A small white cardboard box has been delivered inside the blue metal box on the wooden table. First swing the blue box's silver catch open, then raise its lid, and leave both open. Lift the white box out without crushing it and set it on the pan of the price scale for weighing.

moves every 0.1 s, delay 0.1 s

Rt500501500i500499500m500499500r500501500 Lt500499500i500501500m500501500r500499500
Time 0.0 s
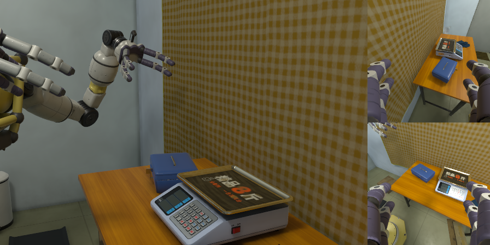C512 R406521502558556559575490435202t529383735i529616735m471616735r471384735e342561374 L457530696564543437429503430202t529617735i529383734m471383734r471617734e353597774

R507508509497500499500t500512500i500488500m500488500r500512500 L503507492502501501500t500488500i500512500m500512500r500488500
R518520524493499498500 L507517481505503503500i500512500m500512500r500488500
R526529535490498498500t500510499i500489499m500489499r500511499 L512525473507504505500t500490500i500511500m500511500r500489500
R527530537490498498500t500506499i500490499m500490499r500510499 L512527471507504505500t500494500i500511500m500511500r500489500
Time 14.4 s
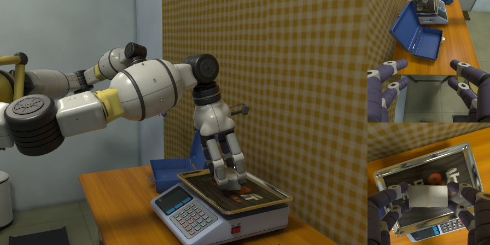C512 R536597532526597505517501401105t530433734i529563735m471564735r471434735e413545474 L459573673527574439409500459115t529570735i529430735m471429735r471570735e346554787

R500506501
hold
hold
Rr500507499
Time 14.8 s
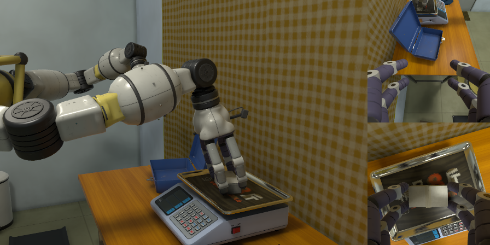C512 R536599532527596504517500401105t530433734i529563735m471564735r471434735e413547472 L459573673527574439409500459115t529570735i529430735m471429735r471570735e346554787

Ri500497500m500497500r500505500
R501501500t500501500i500499500m500499500r500502500
R501500500t500499500i500501500m500501500r500499500
R500499500t500496500i500503500m500503500r500497500
R500496500t500494500i500505500m500505500r500495500
R499486500t500487500i500518500m500516500r500484500
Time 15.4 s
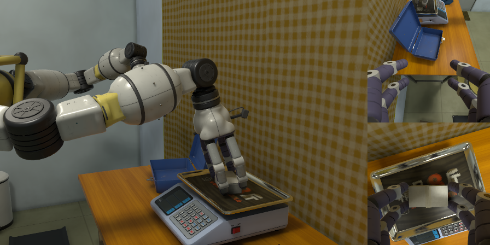C512 R536599532527596504517500401108t530431734i529565735m471566735r471432735e413547473 L459573673527574439409500459115t529570735i529430735m471429735r471570735e346554787

R496474500t500490500i500515500m500514500r500488500
R490462499
R485454498
R483449497e497480493
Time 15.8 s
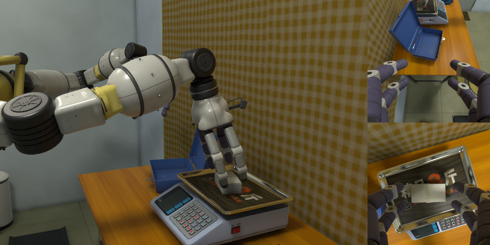C512 R534589532528596504517500401135t530419734i529580735m471580735r471419735e413542471 L459573673527574439409500459115t529570735i529430735m471429735r471570735e346554787

R484452497
R490472499
R496490500
hold
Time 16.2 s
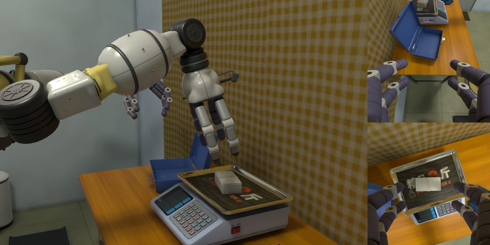C512 R528572531528596505517500401136t530419734i529581735m471581735r471419735e412535468 L459573673527574439409500459115t529570735i529430735m471429735r471570735e346554787

hold
hold
hold
hold
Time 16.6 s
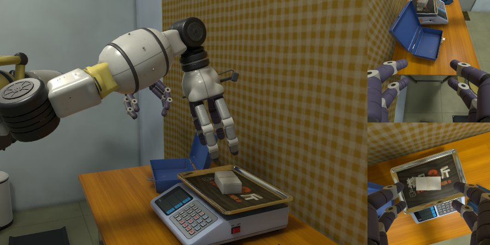C512 R528571531527596504517500401136t530419734i529581735m471581735r471419735e412534469 L459573673527574439409500459115t529570735i529430735m471429735r471570735e346554787

hold
hold
hold
hold
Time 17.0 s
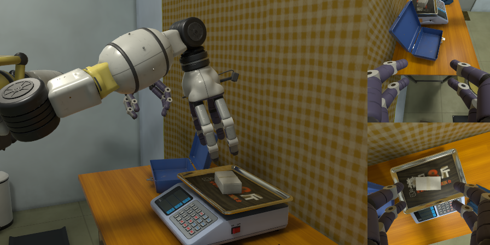C512 R528571531527596504517500401136t530419734i529581735m471581735r471419735e412534469 L459573673527574439409500459115t529570735i529430735m471429735r471570735e346554787

hold
hold
hold
hold
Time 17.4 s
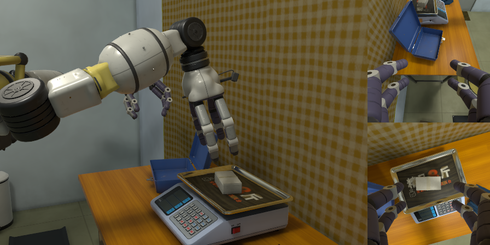C512 R528571531527596504517500401136t530419734i529581735m471581735r471419735e412534469 L459573673527574439409500459115t529570735i529430735m471429735r471570735e346554787

done
